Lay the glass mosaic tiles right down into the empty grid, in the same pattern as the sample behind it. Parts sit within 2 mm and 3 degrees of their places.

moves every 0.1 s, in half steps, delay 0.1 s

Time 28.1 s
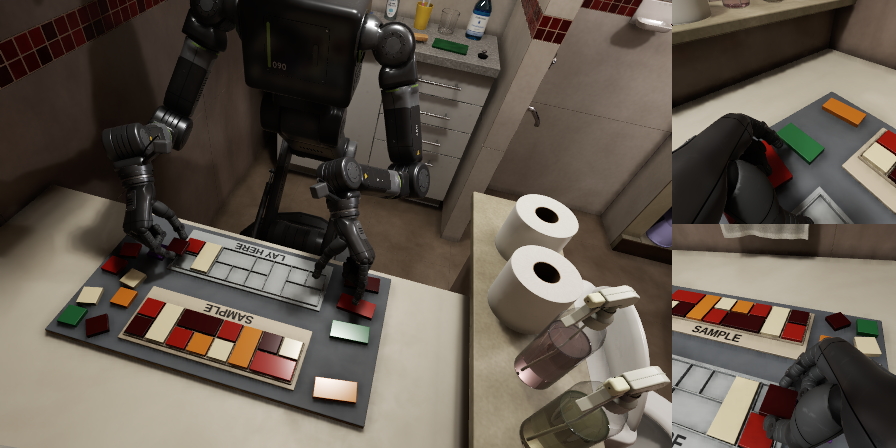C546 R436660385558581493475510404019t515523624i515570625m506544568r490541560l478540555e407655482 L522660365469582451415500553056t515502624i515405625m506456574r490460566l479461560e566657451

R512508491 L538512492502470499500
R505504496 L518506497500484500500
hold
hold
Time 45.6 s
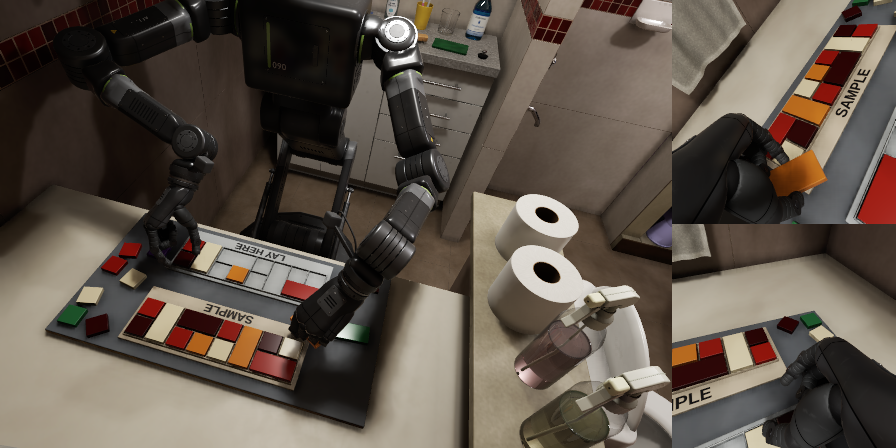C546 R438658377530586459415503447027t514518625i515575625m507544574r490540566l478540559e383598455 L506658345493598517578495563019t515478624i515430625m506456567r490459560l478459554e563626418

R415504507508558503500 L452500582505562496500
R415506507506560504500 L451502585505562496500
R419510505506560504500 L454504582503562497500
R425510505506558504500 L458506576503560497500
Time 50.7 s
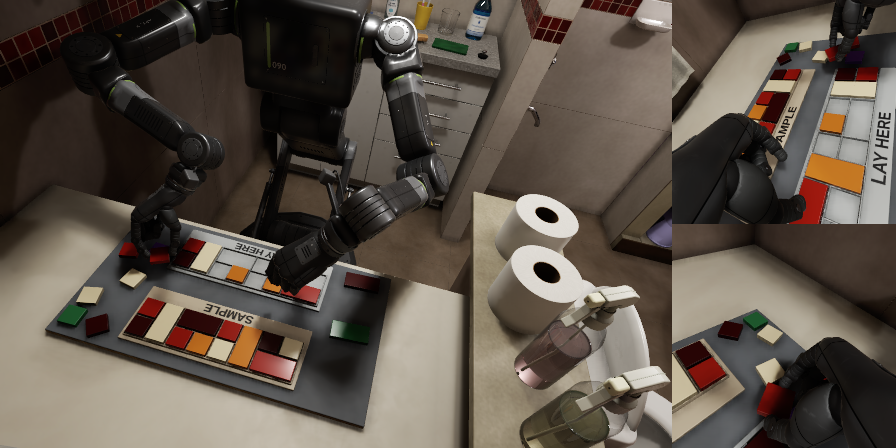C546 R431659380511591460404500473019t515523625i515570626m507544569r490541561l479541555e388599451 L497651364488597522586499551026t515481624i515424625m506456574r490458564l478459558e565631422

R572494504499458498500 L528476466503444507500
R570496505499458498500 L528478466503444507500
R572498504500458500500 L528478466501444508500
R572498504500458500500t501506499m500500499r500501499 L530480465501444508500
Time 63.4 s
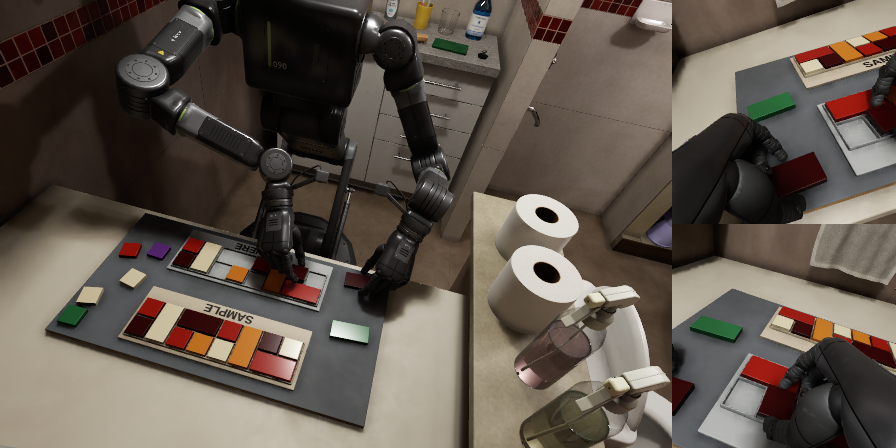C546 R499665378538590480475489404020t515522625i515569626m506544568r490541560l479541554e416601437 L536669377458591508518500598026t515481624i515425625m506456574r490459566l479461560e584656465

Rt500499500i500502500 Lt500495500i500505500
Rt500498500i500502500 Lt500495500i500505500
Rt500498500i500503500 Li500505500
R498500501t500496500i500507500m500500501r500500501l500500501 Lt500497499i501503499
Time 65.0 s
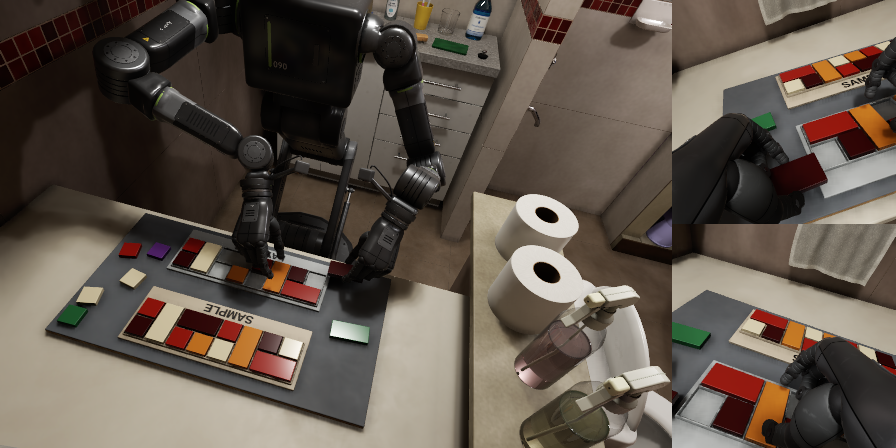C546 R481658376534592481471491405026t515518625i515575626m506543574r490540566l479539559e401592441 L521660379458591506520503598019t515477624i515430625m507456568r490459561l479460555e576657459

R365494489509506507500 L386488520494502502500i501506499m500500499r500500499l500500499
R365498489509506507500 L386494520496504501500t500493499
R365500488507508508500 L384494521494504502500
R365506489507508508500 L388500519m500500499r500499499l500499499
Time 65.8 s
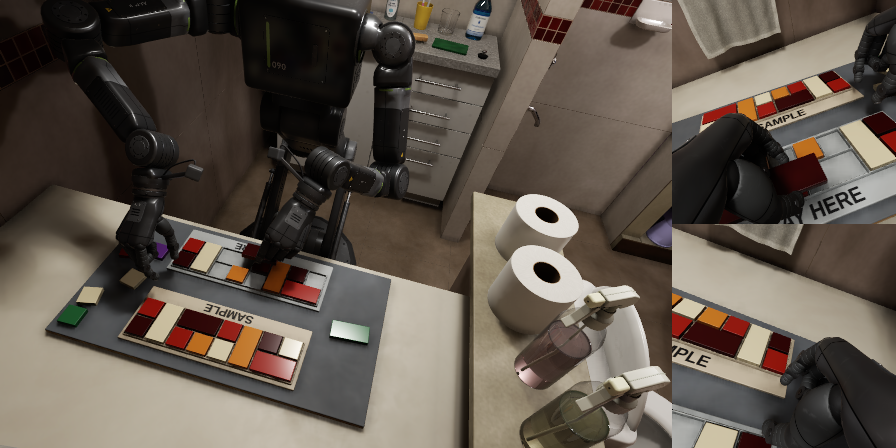C546 R431659372523597489463498407026t515518625i515575625m506543574r490540566l479539560e380585456 L478660385458591502523509597019t515477624i515430625m507456567r490458559l478459554e554661453

R442512494504506505500 L452512508496502501500e489494487
R463510497504504505500 L469508508t501495499e493496492
R483506500 L487504505i500505499e500498496
Lm500500501r500501501l501501501
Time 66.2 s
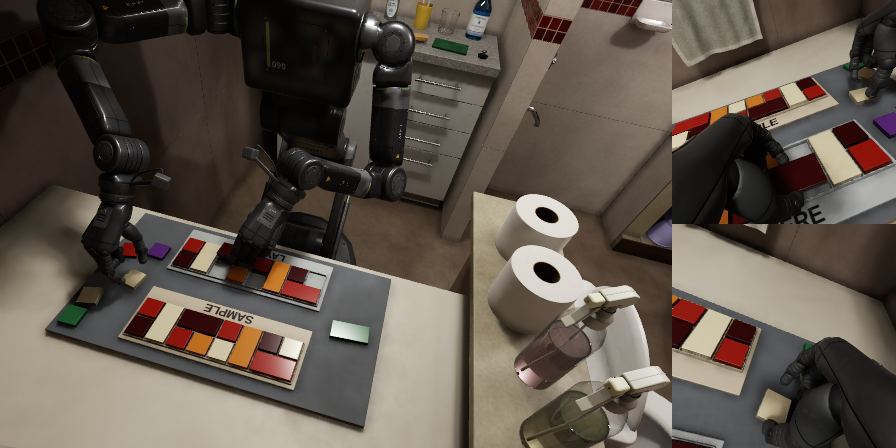C546 R417663370520598492459500409026t515518625i515575625m506543574r490540566l479539560e378585458 L467663386457590501525511596019t515477624i515430625m507456567r490458559l478459554e551659450

L503498501
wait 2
R501498502
hold
L504498500
hold
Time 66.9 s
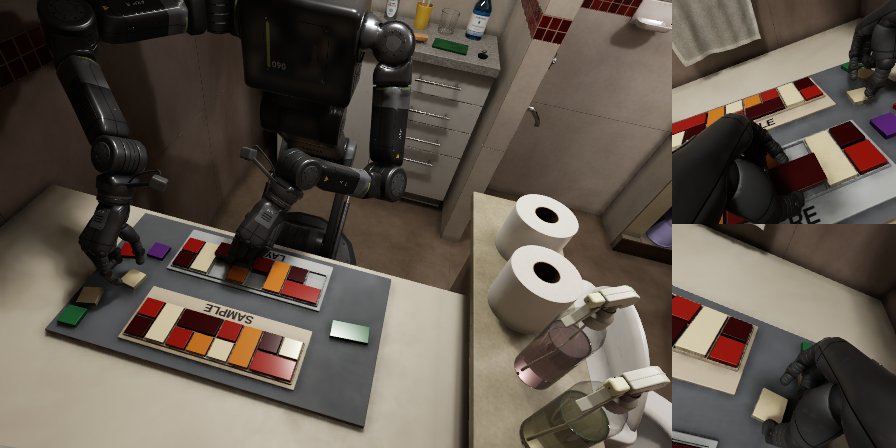C546 R416663370519598492459500409026t515518625i515575625m506543574r490540566l479539560e378585458 L466663387457590501525511596019t515477624i514430625m507456567r490459560l479460554e551659450

hold
hold
R503514501498502501500 L504504500
R503530503 L504510500
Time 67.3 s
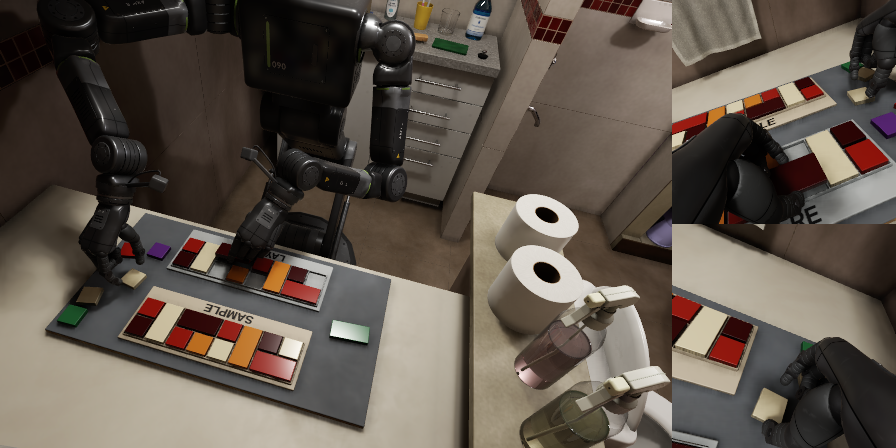C546 R416663370519598492459500409026t515518625i515575625m506543574r490540566l479539560e378585458 L466663387457590501525511596019t515477624i514430625m507456567r490459560l479460554e551659450

R503532503500502500500 L504512500
R503518501 L503508501
L503504501
R501500502
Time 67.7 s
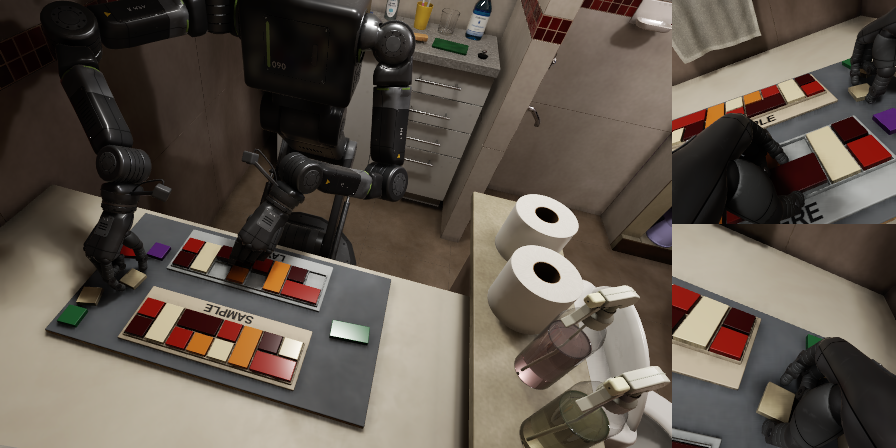C546 R416669370519598491458500409026t515518625i515575625m506543574r490540566l479539560e379588457 L467665386457590501525511596019t515477624i514430625m507456567r490459560l479460554e552659451

L501500502500502500500
hold
hold
Rt500505500i500495500 Lt500498500i500502500
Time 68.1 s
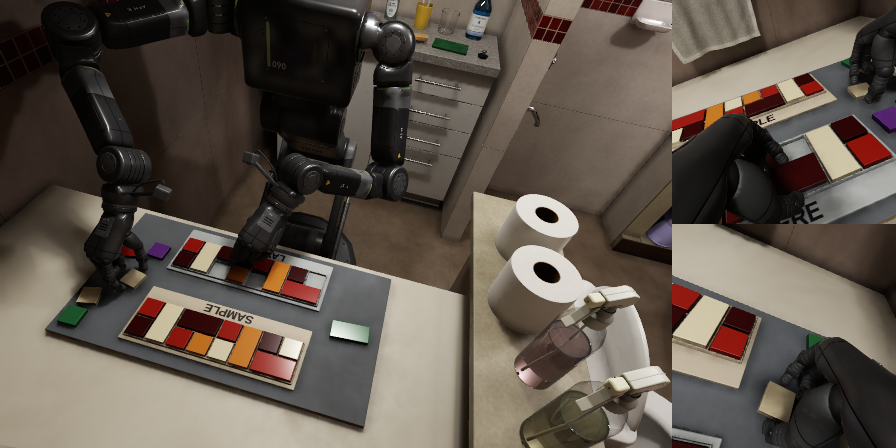C546 R416669370519598491458500409026t515518625i515575625m506543574r490540566l479539560e379589457 L467665386457590501525512596019t515477624i514430625m507456567r490459560l479460554e552659451

Lt500499500i500500501
Rt500505500i500495500 Lt500501500i500499500
Rt500506500i500494500 Lt500501500i500498500
Rt500506500 Lt500502500i500497500
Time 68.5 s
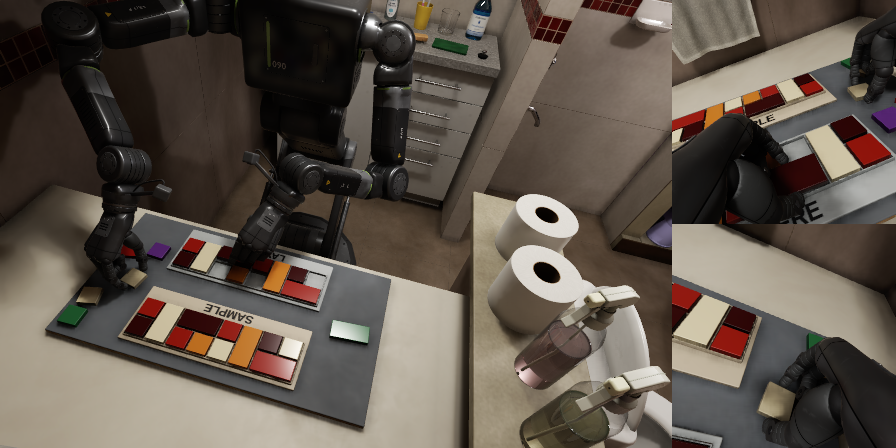C546 R416669370519598492458500409022t515520625i515571626m506543574r490540566l479539560e379588457 L467665386457590501526512596021t515479625i515429626m507456567r490459560l479460554e552659451

Rt500507500i500499500 Lt500503500i500496500
Rt500506499i500496499 Lt500503500i500496500
Rt501509498i501493498m500500497r500500498l500500498
Rr500500497l500500497
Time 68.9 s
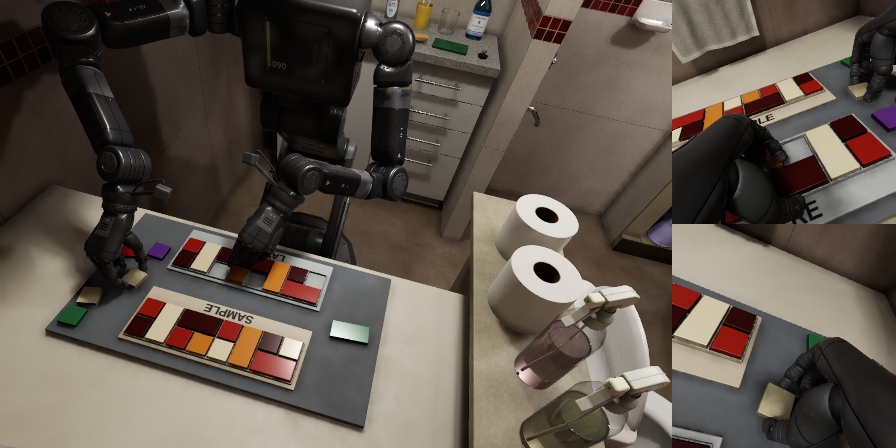C546 R416669370519598492458500409021t515520625i515569626m506543574r490540566l479539560e379588457 L467666386457590501526511596025t515481625i515425626m507456567r490459560l479460554e552659451

Rt500510498i500493499m500500497 Lm500500501r500500501l500500501
R500494500i500494499m500500497r500500497l501500497 L503490501
R500482500m500500497r500500497 L503480501m500500503r500500502l500500502
R509472501t501508499m500500497l500501498 L509470495500494500500m500500504r500501503l501501503
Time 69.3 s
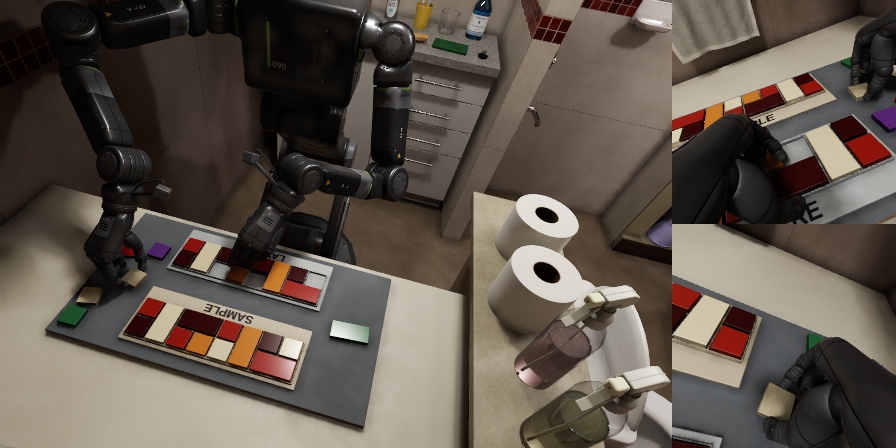C546 R416668370519598492458500409019t515521625i515568626m506544570r491540562l479539556e379588457 L467665386457590501526511596026t515482625i515425626m507456568r490459561l478460555e552659451

R527466503500496500500t501507499i501494499r499501499 L525464486501486502500m500500505r500501503
R548468503502494499500 L545460472501478504500r500501503l500501502
R567468502504492499500 L566458460504472505500r500500502l500500502
R585474504506492498500r500501500e535480467 L581460448504470505500
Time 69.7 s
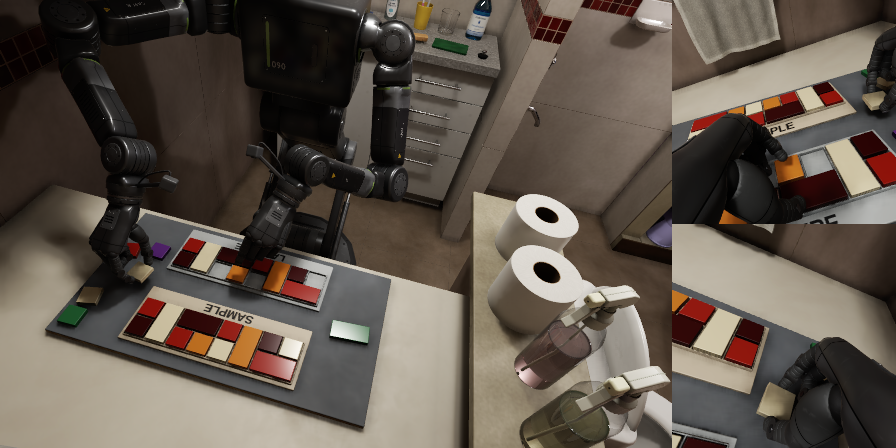C546 R422662371520598493460501408019t515522625i515569626m506544568r490540560l479540554e379585457 L473658382456590497515511598026t515482625i515425626m507456573r490460565l479461558e552658449

R596478504506492498500 L592462439504468505500
R600484505504494499500 L598466437503468503500
R603490506504494499500 L599468434503468503500
R603494506504492499500 L597474435503468503500
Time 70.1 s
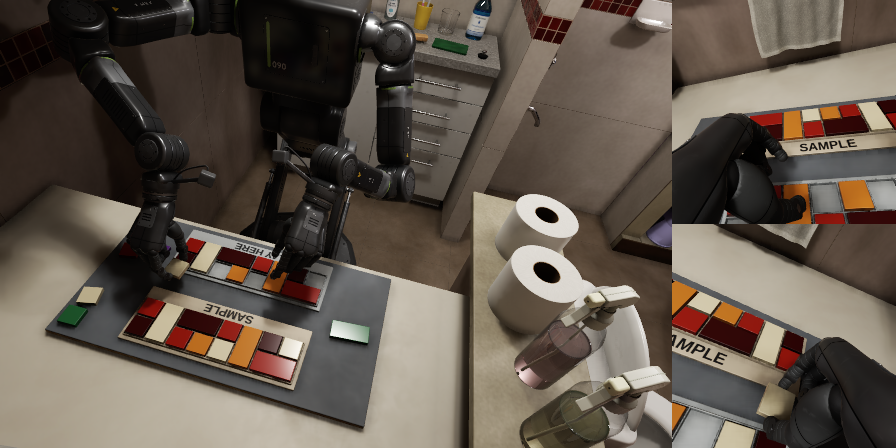C546 R442659371521598497465505406019t515522625i515569626m506544568r490541560l479540554e387582450 L491650370454588489492508599026t515482625i515424626m507456574r490460566l479461560e556656446

R600498505504492499500 L597478435504468505500e528480479
R598502505506492498500 L596482438504468505500
R596506504506492498500 L594484438503468503500
R584508506504492499500 L584490444503468503500
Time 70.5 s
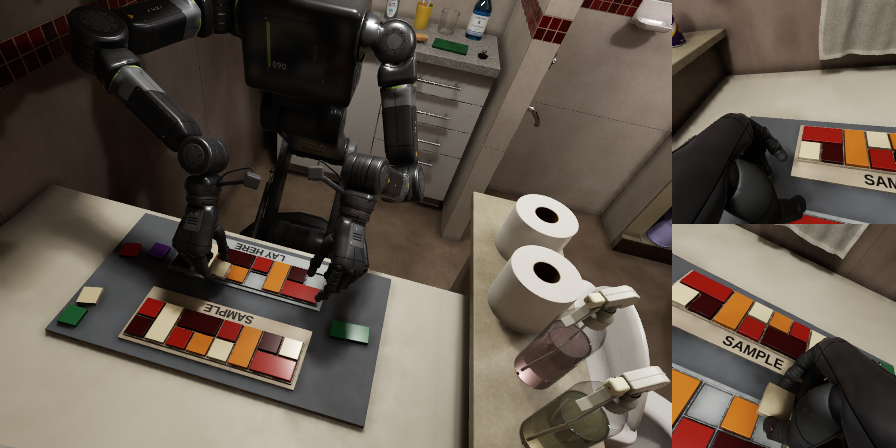C546 R462659372522598502470508405019t515522625i515569626m506544568r490541560l479540554e398583443 L511647356454587482470504595026t515482625i515424626m507456574r490460566l479461560e562652442

R570510505504494499500 L569494452503470503500
R553510503502494499500 L553500465503474503500
R536510504501496497500 L536502478503480501500
R519506504 L521502488500488500500
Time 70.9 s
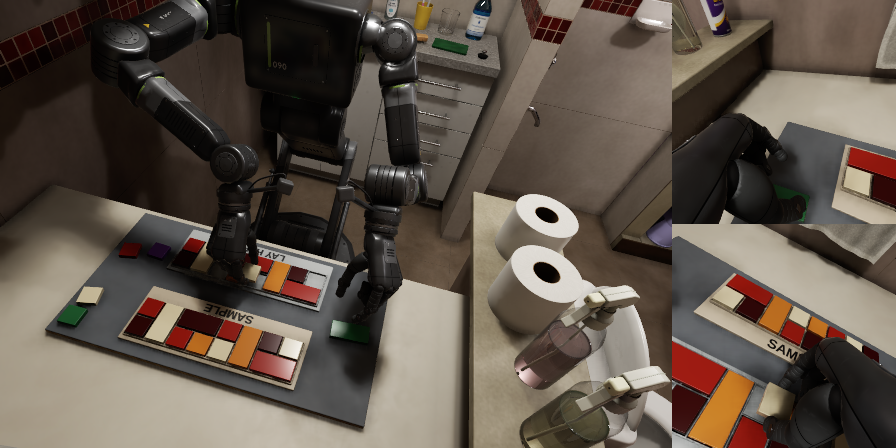C546 R476662373522597505475511404019t515522625i515569626m506544568r490541560l479540554e409586438 L525646346456587476452500588026t515482625i515424626m507456574r490460566l479461560e563650439

hold
R501498502
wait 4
L497496503
hold
hold
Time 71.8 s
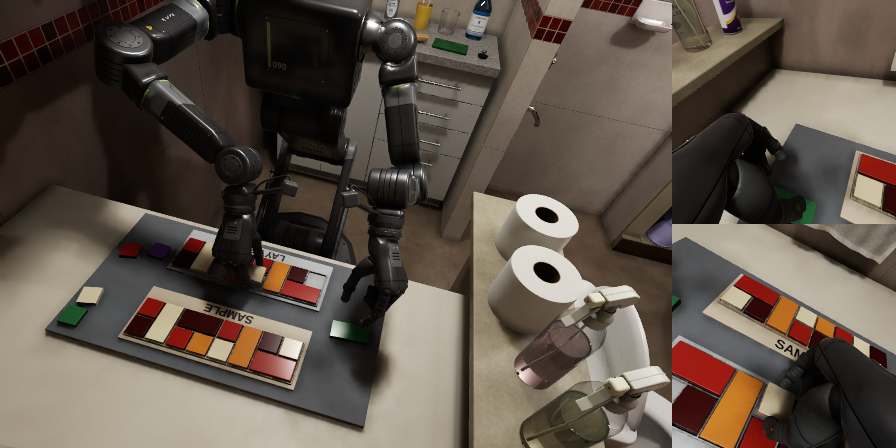C546 R477663373523597505475511404019t515522625i515569626m506544568r490541560l479540554e410587437 L527647345457587474449501586026t515482625i515424626m507456574r490460566l479461560e563650439

hold
R498500501
R496504500
R496508500501502502500
R498508501
R501508502500500500500
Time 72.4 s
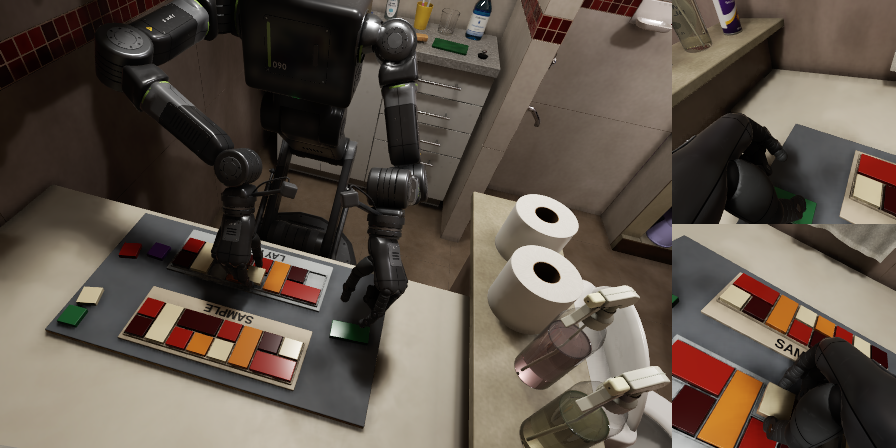C546 R477664373523597505475511404019t515522625i515569626m506544568r490541560l479540554e411587437 L527647345457587474449501586026t515482625i515424626m507456574r490460566l479461560e563650439

R498508501
hold
hold
R499500503
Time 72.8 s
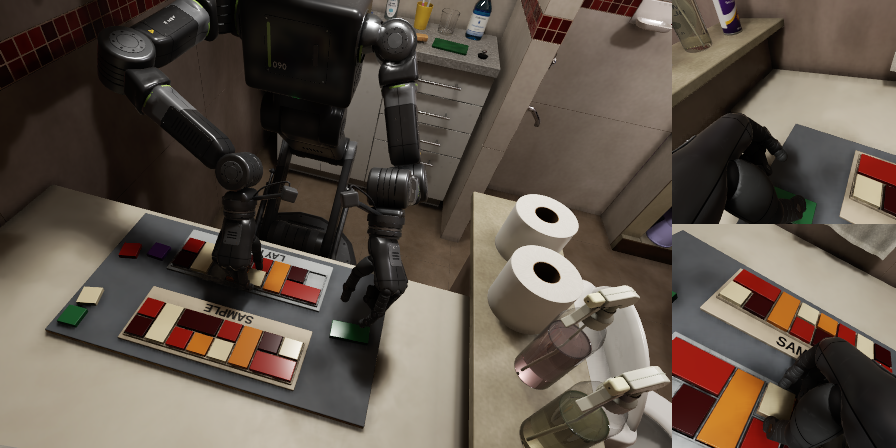C546 R477665373523597506475511404020t515522625i515569626m506544568r490541560l479540554e411589437 L527647345457587474449501586026t515482625i515424626m507456574r490460566l479461560e563650439

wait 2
Rt500503499i501496499
Rt500499500i500499500
Ri500501500
Rt500498500i500502500
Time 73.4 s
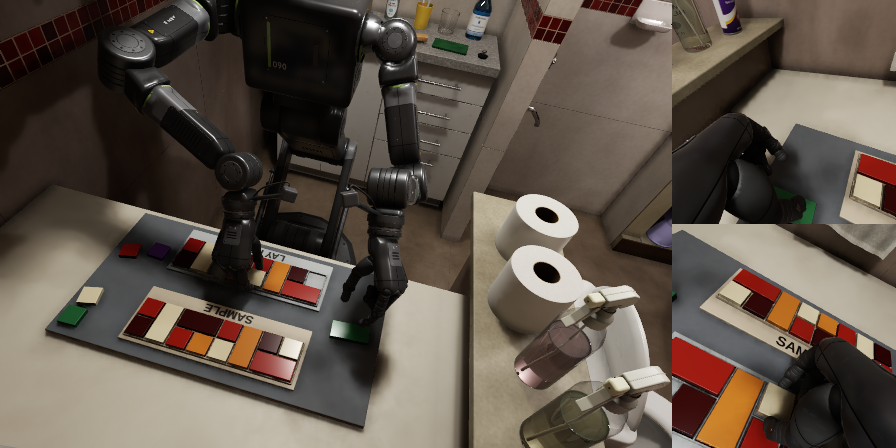C546 R477666373523597506475512404020t515521624i515569626m506544568r490541560l479540554e411589437 L527647345457587474449501586026t515482625i515424626m507456574r490460566l479461560e563650439

Rt500498500i500503500
Rt500497500i500503500
Rt500495500i500505500m500500503r500500502l500500502
Rt500495500m500500504r500499503
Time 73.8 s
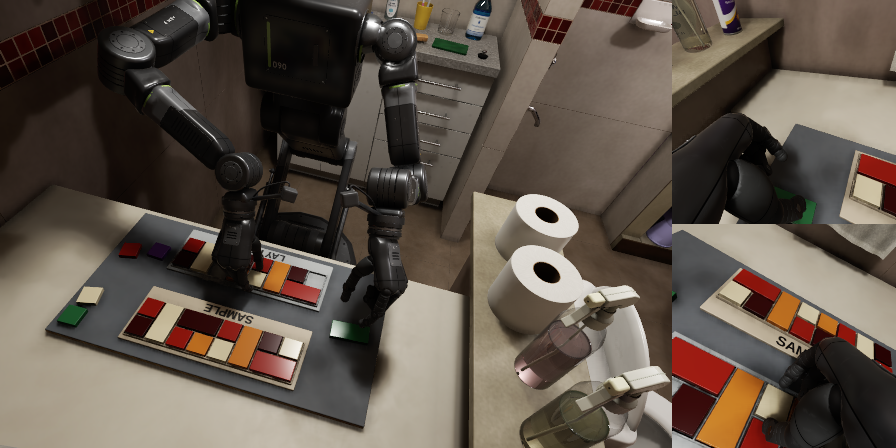C546 R477666373523597506475512404024t515519624i515573626m506544568r490541561l479540555e411589437 L527647345457587474449501586026t515482625i515424626m507456574r490460566l479461560e563650439

Rm500500505r500499504l500500503
Rt499497500m500500504
R499492503t499499500r500500502l500500502
R499480503
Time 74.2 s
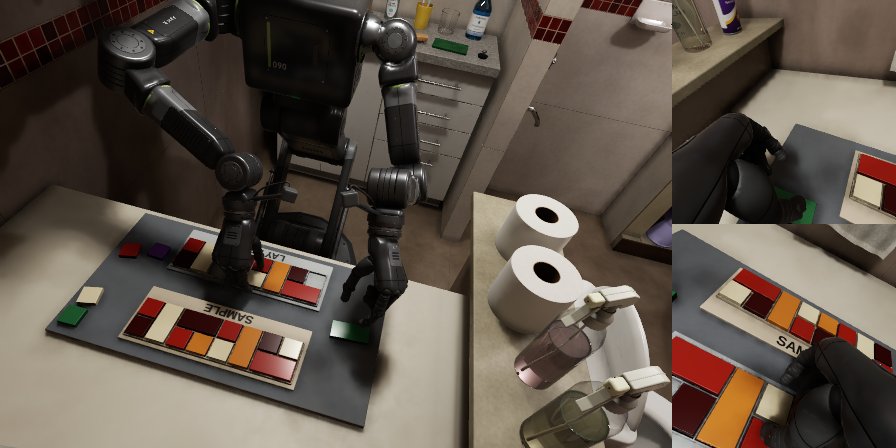C546 R477666373523597506475512404030t515515624i515576626m506543573r490540564l478540557e411589437 L527647345457587474449501586026t515482625i515424626m507456574r490460566l479461560e563650439

R487470505497508499500t500502500r500500501
R469468510495522498500t500504500
R444472517493538498500l501499501
R423474523491548499500
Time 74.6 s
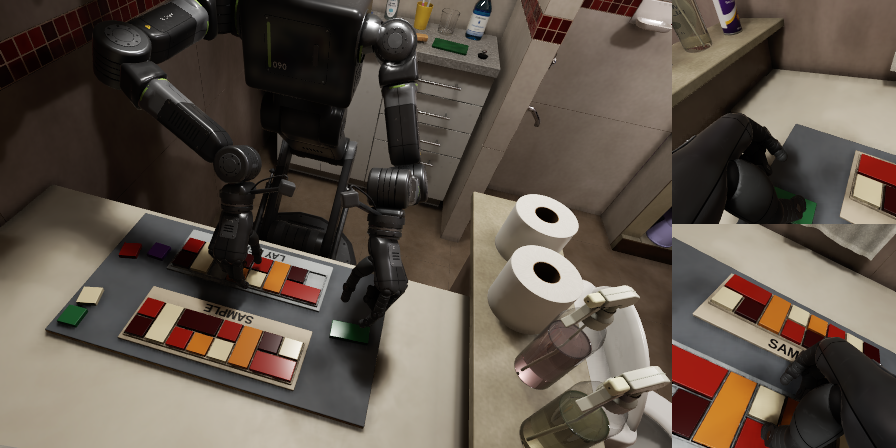C546 R475661373524597503469510406029t515516624i515576626m506543574r490540566l478540559e409586438 L527647345457587474449501586026t515482625i515424626m507456574r490460566l479461560e563650439

R406480528489552500500e451482523
R396486531489552498500e443484530
R390492531489554498500
R386498533489554498500
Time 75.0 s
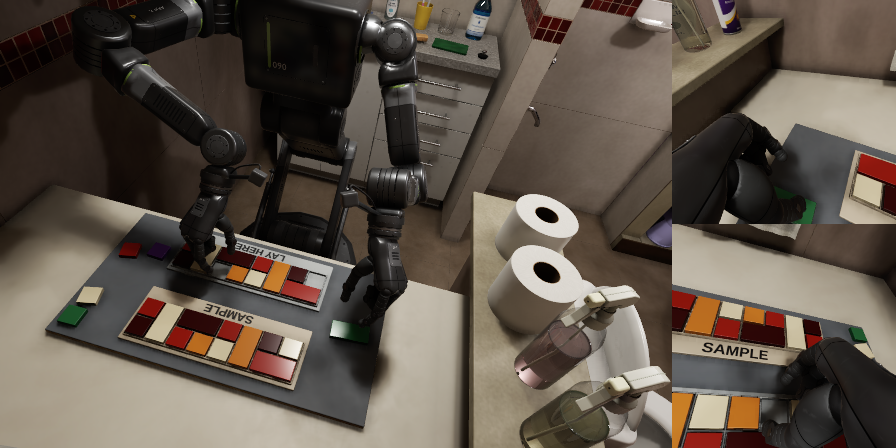C546 R457657377523596487438504422027t515518624i515576626m506543574r490540566l479539559e398583443 L527647345457587474449500586026t515482625i515424626m507456574r490460566l479461560e563650439

R388504532490554497500
R390506531490554497500
R392508531489554500500
R398512530489554500500
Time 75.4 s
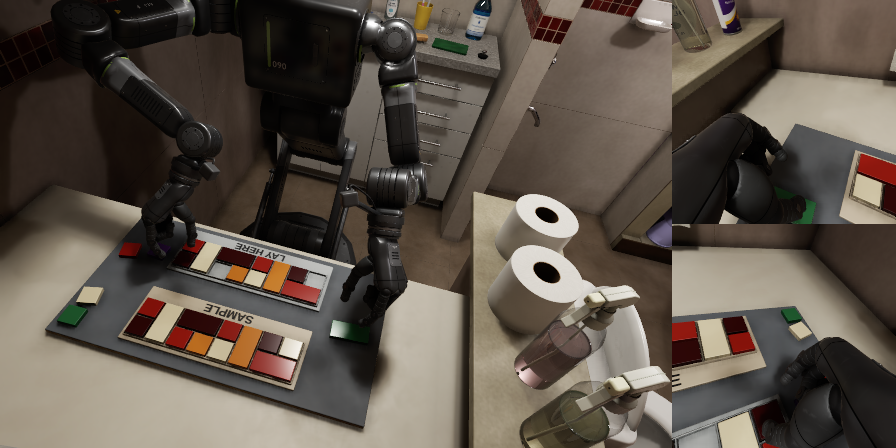C546 R431658383516594470411501455027t515518624i515576626m506543574r490540566l479539559e385585452 L527647345457587474449501586026t515482625i515424626m507456574r490460566l479461560e563650439

R410514528491552499500 L499498503
R425518522491548499500
R444516517491540499500
R462514512493532498500
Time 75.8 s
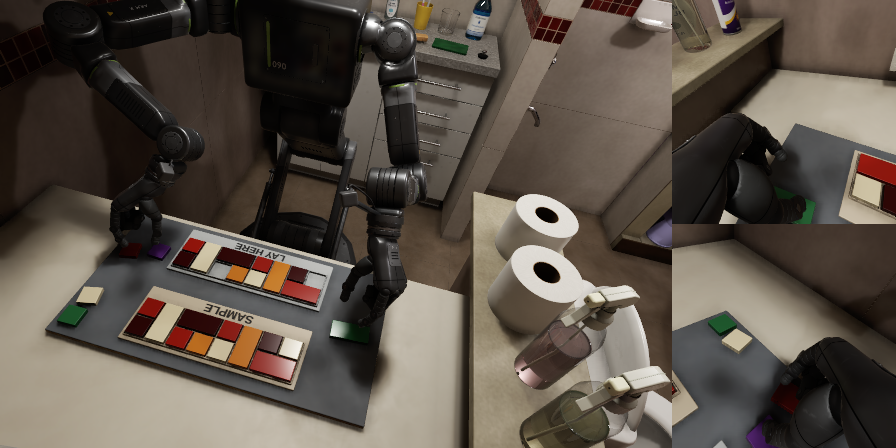C546 R415661387506592461401500484027t515518624i515576626m506543574r490540566l479539559e381588455 L526647345457587474449501586026t515482625i515424626m507456574r490460566l479461560e563650439

R478508509496520500500
hold
hold
hold
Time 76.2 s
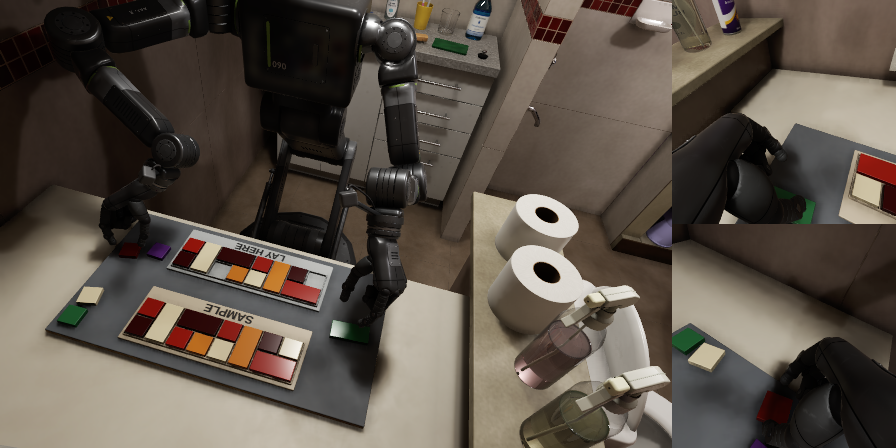C546 R409663389500591458400500500027t515518624i515576626m506543574r490540566l479539559e381590456 L526647345457587474449501586026t515482625i515424626m507456574r490460566l479461560e563650439

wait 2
R498516501
R498532501
R499532503
R499518503
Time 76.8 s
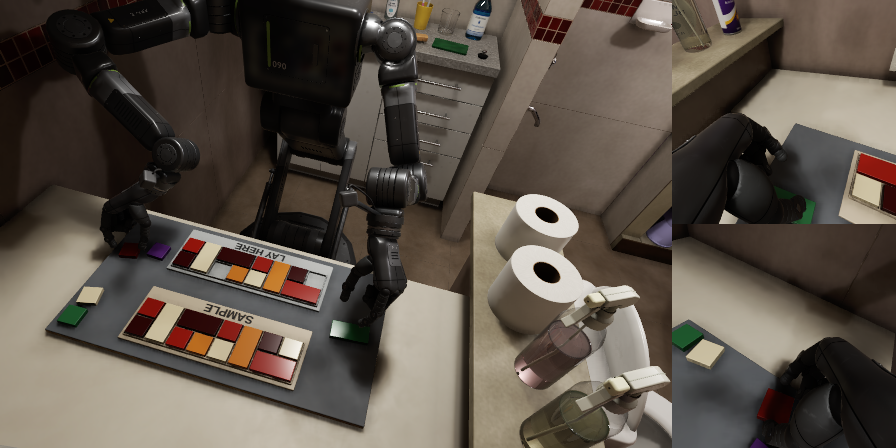C546 R409667389500591458400500500027t515518624i515576626m506543574r490540566l479539559e381593455 L526647345457587474449501586026t515482625i515424626m507456574r490460566l479461560e563650439

hold
hold
hold
hold
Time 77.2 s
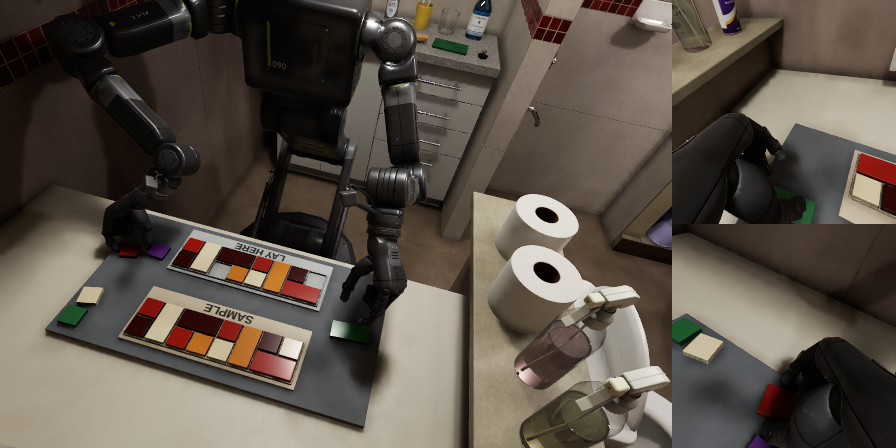C546 R409669389500591458400500500027t515518624i515576626m506543574r490540566l479539559e381593455 L526647345457587474449501586026t515482625i515424626m507456574r490460566l479461560e563650439

Rt500505500i500493500
hold
Ri500493500
Rt500505500i500495499
hold
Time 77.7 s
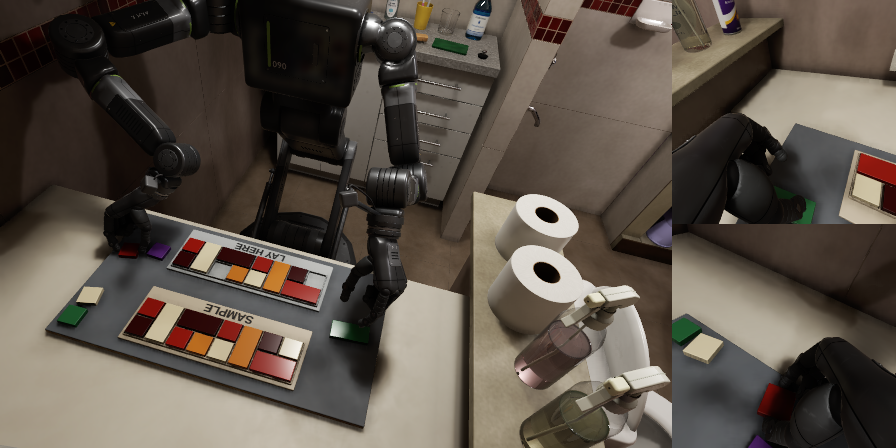C546 R409669389500591458400500500021t516521625i515571626m506543574r490540566l479539559e381593455 L526647345457587474449501586026t515482625i515424626m507456574r490460566l479461560e563650439

Rt499501499
Rt500505499i501493499m500500499r500500499l500500499
Rt500506499i501492499m500500497r500500497l500500497
R501494502
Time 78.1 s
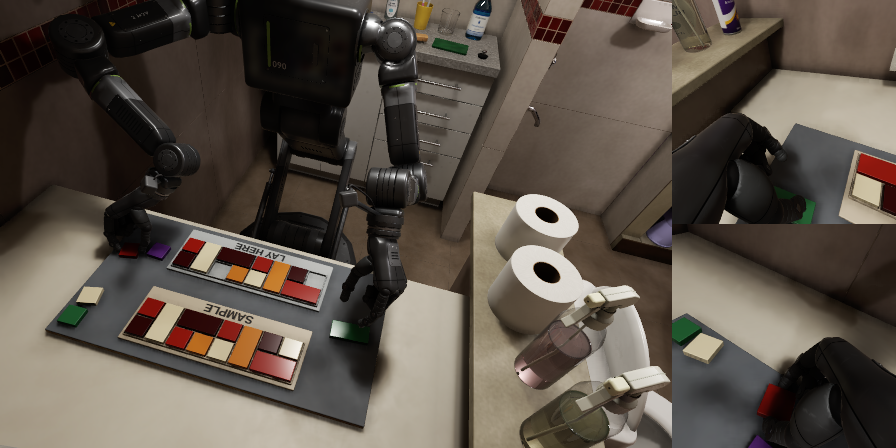C546 R409669389500591458400500500020t516521624i515568626m506543573r490540565l479539559e381593455 L526647345457587474449501586026t515482625i515424626m507456574r490460566l479461560e563650439

R501482502i500494499m500500497r500500497l501500497
R506472500500492500500i500495499m500500497r500500497l501501498
R516468496501478497500t500505499i500496499m500500497r500501498l500501498
R531470492503464497500
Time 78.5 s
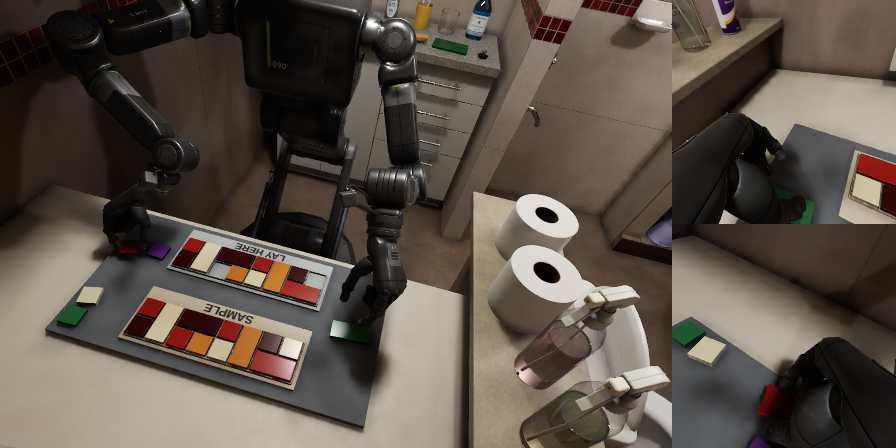C546 R410665388503591458400501493020t516521625i515568626m507543569r490540561l479540555e380591456 L526647345457587474449501586026t515482625i515424626m507456574r490460566l479461560e563650439

R547470488503454497500e490470508
R561474487503448497500t500505499e498472501
R571478484503446497500
R576484481502446495500
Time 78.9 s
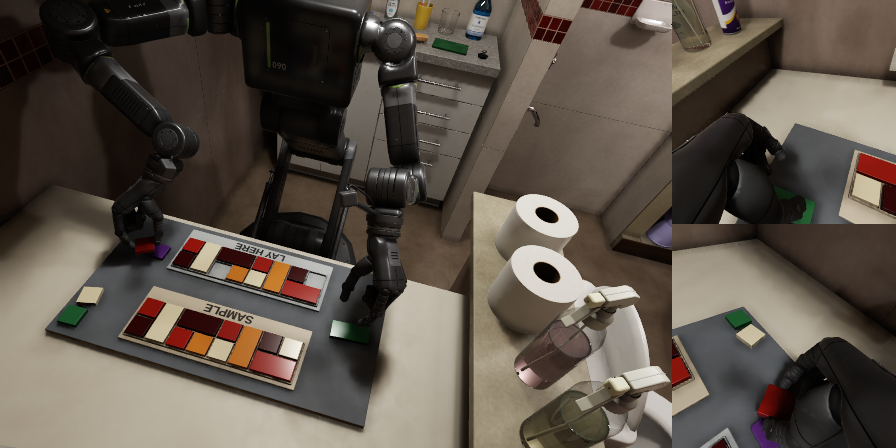C546 R420660386517591463407503464020t515521624i515568626m507543568r490541561l479540555e379586457 L526647345457587474449501586026t515482625i515424626m507456574r490460566l479461560e563650439

R580488480502446495500
R580492480502446495500
R580496480503446497500
R578500481502446495500
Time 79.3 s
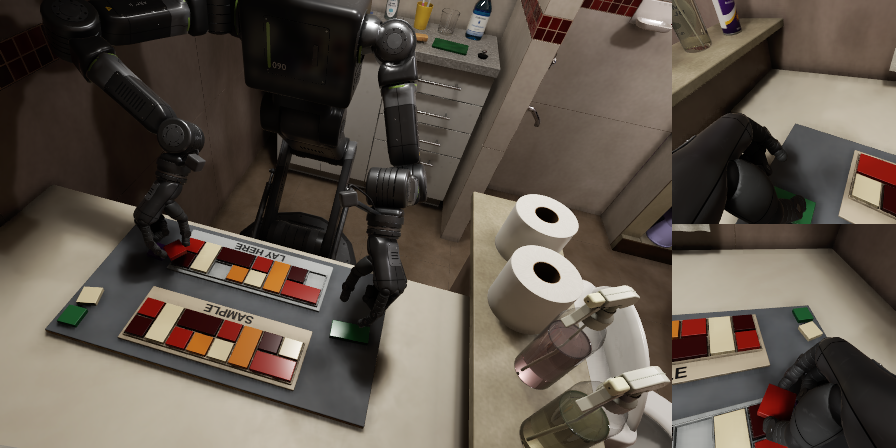C546 R437659383532591475427507432020t515521624i515568626m507543568r490541561l479540555e381584455 L526647345457587474449501586026t515482625i515424626m507456574r490460566l479461560e563650438

R574504480502448495500i501494499e523496481
R566508483502448495500t500506499r500501499e523496481
R556510485500450496500i501493498m500501499e524496480
R541514491501458497500l500501499e520500484
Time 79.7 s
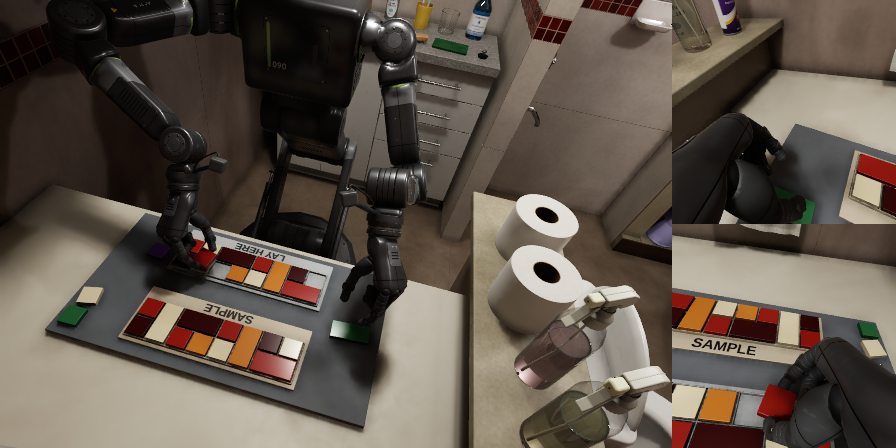C546 R452660379541591490457510410020t515521624i515568626m507543568r490541560l479540555e385584452 L526647345457587474449501586026t515482625i515424626m507456574r490460566l479461560e563650439

R528510494501470497500r499500499
R516508498501482497500
R506502500t500505499i500496499
R501498502500498500500l501499501
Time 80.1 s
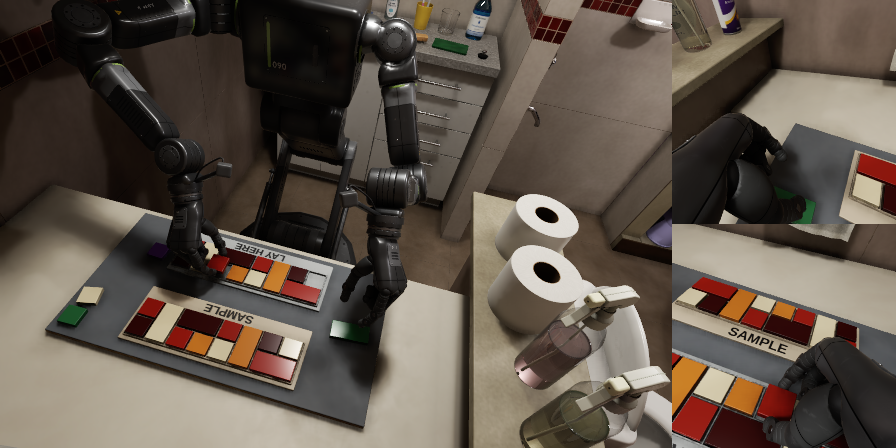C546 R458663378544590499475511404020t515521624i515568625m507544567r490541559l478541554e388584449 L526647345457587474449501586026t515482625i515424626m507456574r490460566l479461560e563650439

Rm500500501r500500501
hold
R498500501
R500506500500498500500
R502514499500494500500
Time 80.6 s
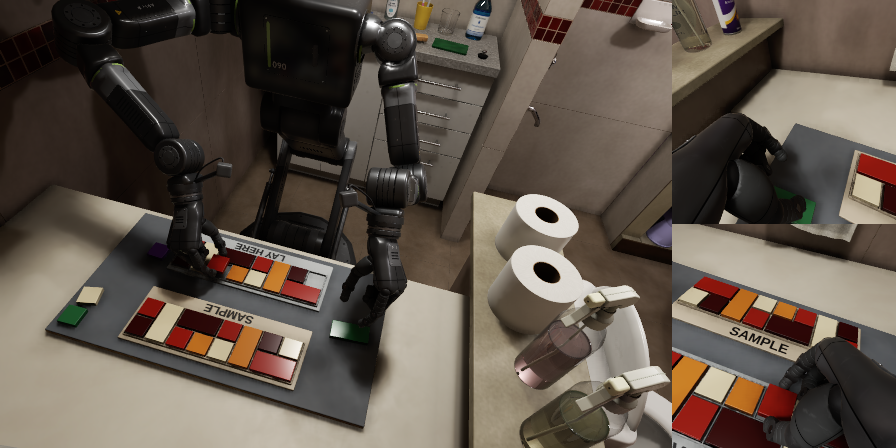C546 R457663378543590499475511404020t515521624i515569625m507544568r490541560l479540555e388583449 L526647345457587474449501586026t515482625i515424626m507456574r490460566l479461560e563650439

R502516499
R501512502
R499504503
hold
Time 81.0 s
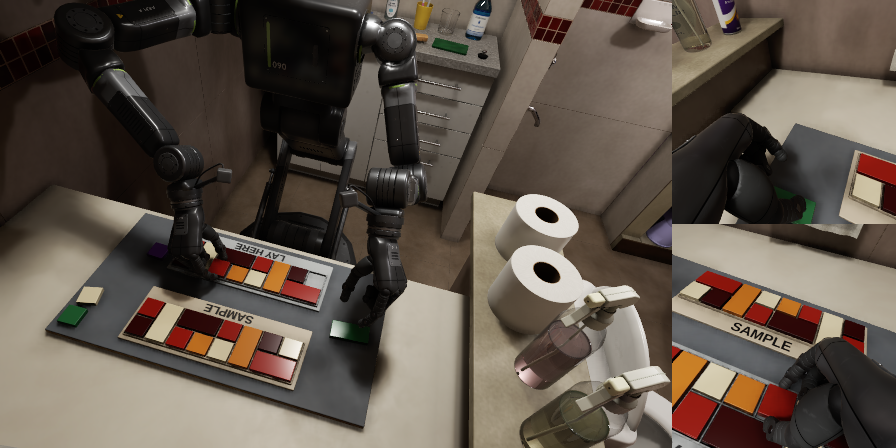C546 R458666377543590501478511403020t515521624i515569625m507544568r490541560l479540555e389585448 L526647345457587474449501586026t515482625i515424626m507456574r490460566l479461560e563650439

hold
hold
Rt500502500i501497500
Rt499500500i500499500
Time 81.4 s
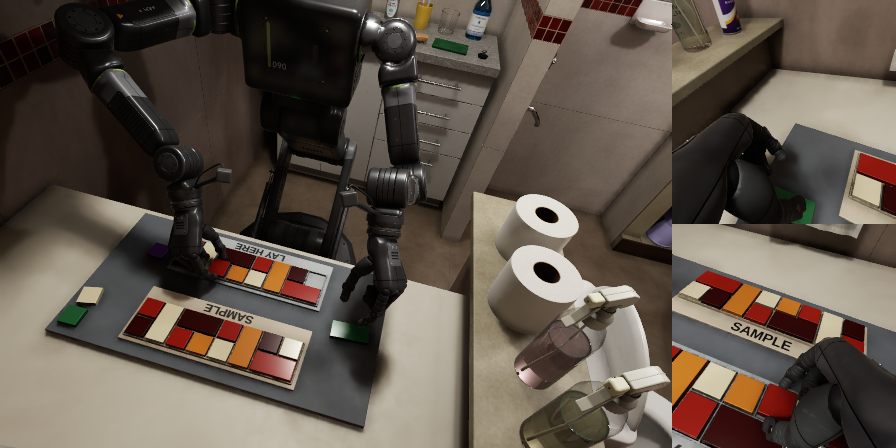C546 R458666378543590501478512403020t516521624i515569625m507544568r490541560l479540555e389585448 L526647345457587474449501586026t515482625i515424626m507456574r490460566l479461560e563650439

Rt500499500i500501500
Rt500498500i500502500
Rt500497500i500502500
Rt500497500i500503500
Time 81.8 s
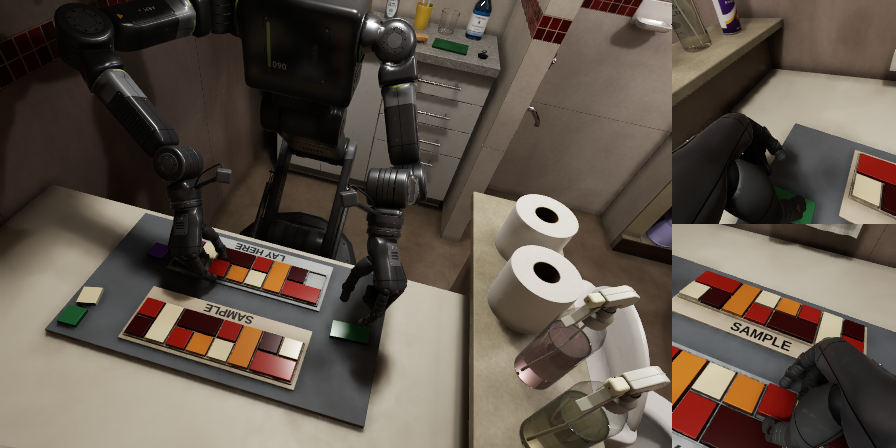C546 R458666377543590501478512403023t516520624i515571626m507544568r490541560l479540555e389585448 L526647345457587474449501586026t515482625i515424626m507456574r490460566l479461560e563650439

Rt499496500
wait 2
Rt499498500
R501492502
R501482502t498498500
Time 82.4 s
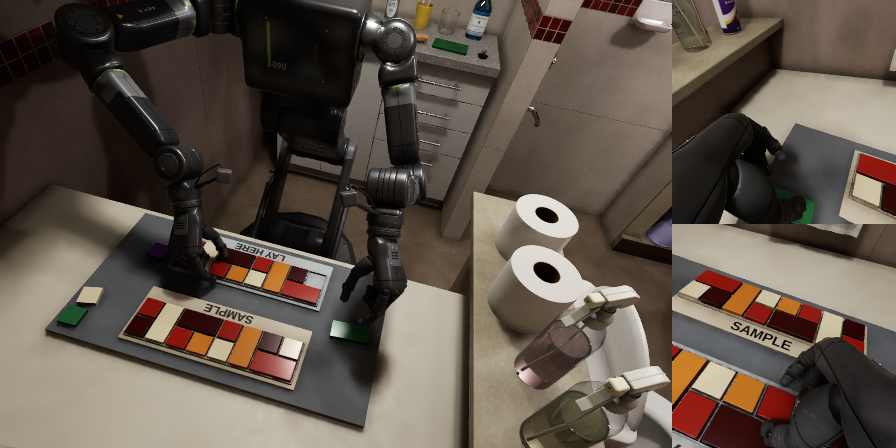C546 R458666378543590501478512403027t516517624i515573626m507544568r490541560l479540555e389585448 L526647345457587474449501586026t515482625i515424626m507456574r490460566l479461560e563650439

R491472499497508499500t499500501i500501500m500500501r500500501l500500501
R475468497496522500500t500502501i500502500m500499503r500500502l500500502
R456470491494538500500m500499505r500499503l500499503
R437474488491548499500t500502500r500499503
